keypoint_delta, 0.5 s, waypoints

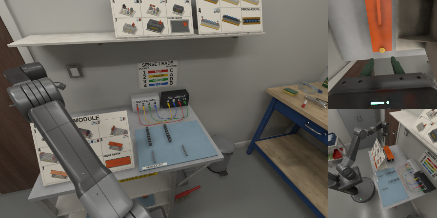R -574 484 649, 0 100 0, 22 0 -97, 50. Base. Camera 711, 0 58 81, 100 0 0

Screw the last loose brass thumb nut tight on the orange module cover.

done
